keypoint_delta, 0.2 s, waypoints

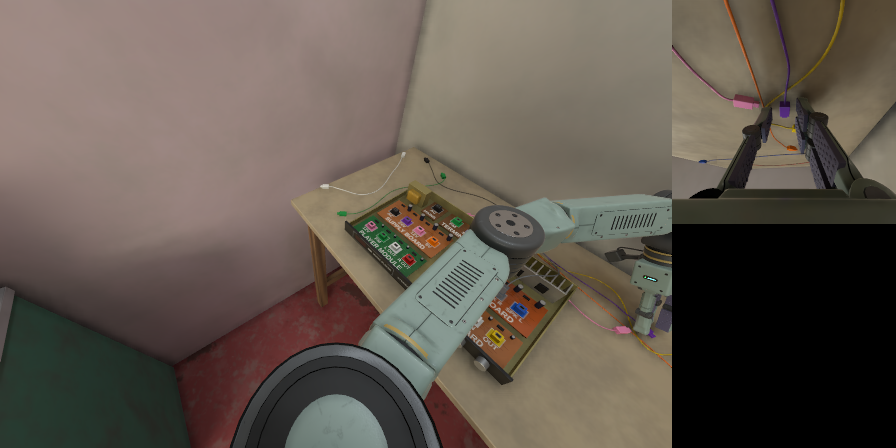R 660 519 188, 17 86 -48, 94 0 33, 30. Base. Camera 546, 0 75 67, 100 0 0

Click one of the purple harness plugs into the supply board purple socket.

R500502500500500500500500500 B500500500
